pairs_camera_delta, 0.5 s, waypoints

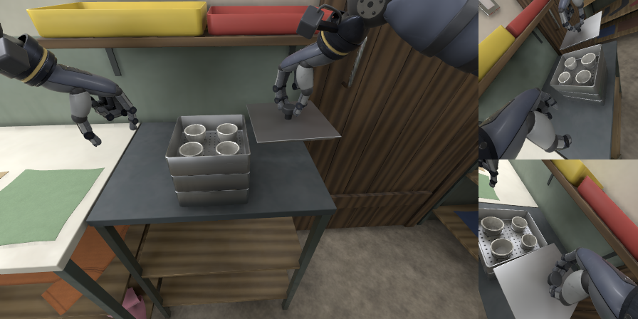R 111 -116 461, 0 77 64, -55 -54 64, 23, tips 14 28 124, 24 66 125, 6 65 125, -10 43 56, -22 41 51. L -249 -56 424, 0 77 64, -66 48 -57, 38, tips 15 -11 124, 15 -83 126, 6 -44 74, -10 -40 66, -21 -39 59. Base. Head 0 40. Camera 422, 0 -77 -64

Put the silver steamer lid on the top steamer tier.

R: position x=-127 y=+6 z=-15 rotation rx=+0.4 ry=+0.9 rz=+1.9 grip=-15 thumb thumb_x=+2 thumb_y=+22 thumb_z=-7 index index_x=-2 index_y=-13 index_z=-4 middle middle_x=+0 middle_y=-9 middle_z=-4 ring ring_x=+0 ring_y=+0 ring_z=+0 little little_x=+0 little_y=+0 little_z=+0 | L: position x=+0 y=+0 z=+0 grip=+1 thumb thumb_x=+0 thumb_y=+0 thumb_z=+0 index index_x=+0 index_y=+0 index_z=+0 middle middle_x=+0 middle_y=+0 middle_z=+0 little little_x=+0 little_y=+0 little_z=+0 | base forward=+0 left=+0 turn_left=+0.0 | head pan=+0.1 tilt=+0.0
